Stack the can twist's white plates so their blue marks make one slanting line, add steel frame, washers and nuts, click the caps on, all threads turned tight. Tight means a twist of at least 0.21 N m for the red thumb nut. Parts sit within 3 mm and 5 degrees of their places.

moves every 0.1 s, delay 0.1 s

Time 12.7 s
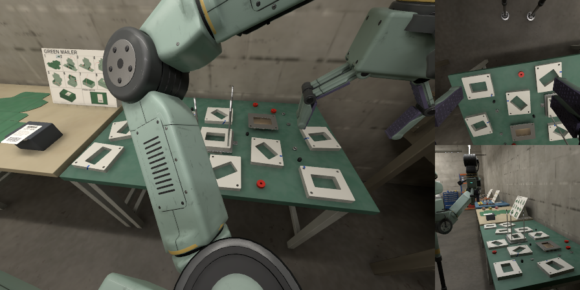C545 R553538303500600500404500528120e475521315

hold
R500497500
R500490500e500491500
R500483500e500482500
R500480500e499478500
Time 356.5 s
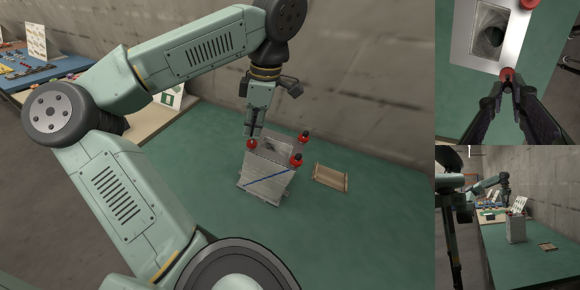C545 R526568337500600500472500404014e447535305

R502509500
R500509500
R499509500
R500507500
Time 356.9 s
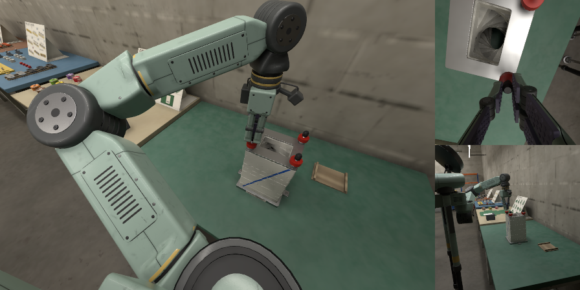C545 R527572337500600500472500404014e446537306

R500506500
R500506500
R500507501
hold
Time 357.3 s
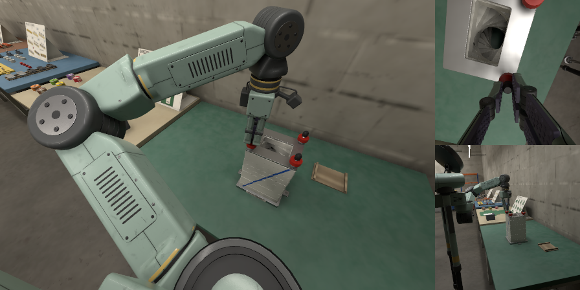C545 R527573337500600500472500404014e446537306

hold
R500506500
R500504500
R500502500
R500499500
R500498500
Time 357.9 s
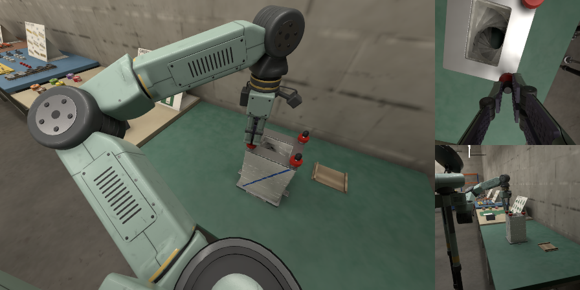C545 R527573337500600500472500404014e446537306

R500497500
hold
hold
R500497500500500500512
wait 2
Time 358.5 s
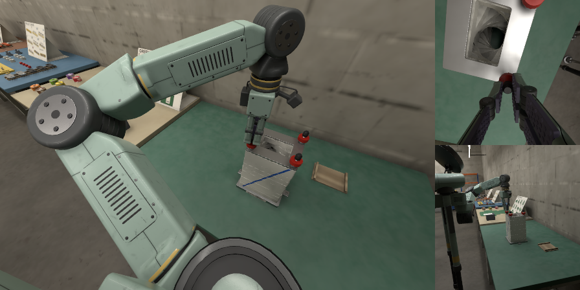C545 R527573336500600500472500404015e446537305

hold
hold
hold
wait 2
R500495500
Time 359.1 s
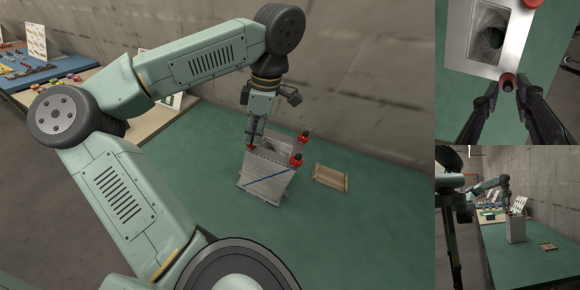C545 R527572337500600500472500404026e446537305

R499488501
R494481502
R487477503500500500540
R477478505500500500540
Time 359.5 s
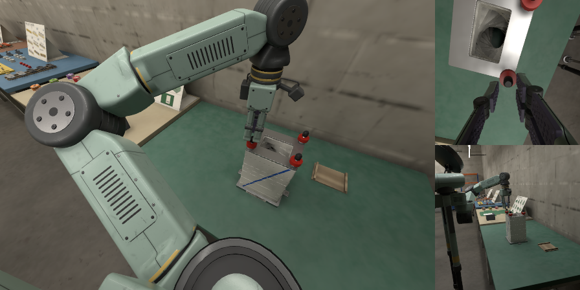C545 R526567337500600500472500404026e447535305

R468482507500500500540
R463487509500500500539
R463491509
R471494507e489500485
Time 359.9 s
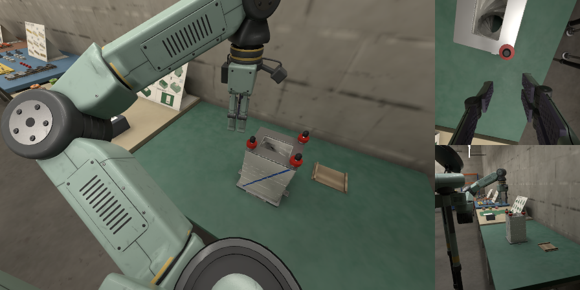C545 R514559340501600500472500404047e442536300

R482496504e494494487
R492498501e498495493
Re500498498
hold
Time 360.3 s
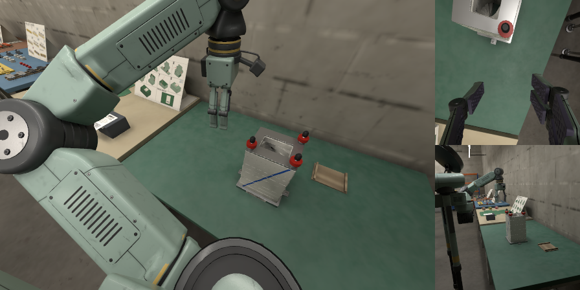C545 R505558342501600500472500404070e438536295

hold
hold
hold
hold
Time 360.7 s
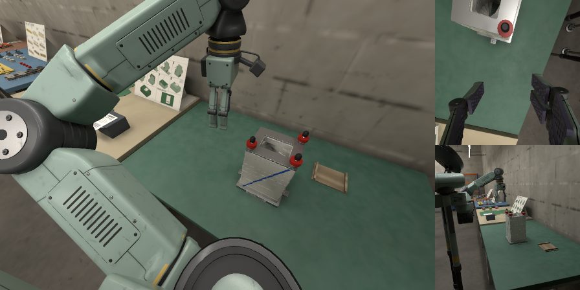C545 R505558342500600500472500404070e438536295

hold
hold
hold
hold
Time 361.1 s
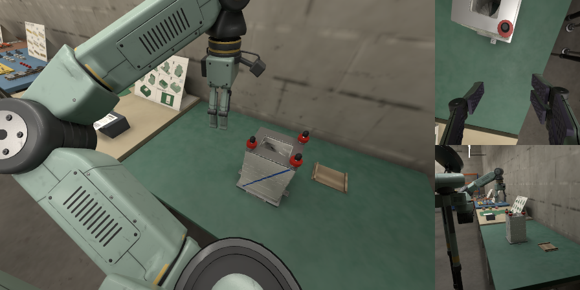C545 R505558342500600500472500404070e438536295

done
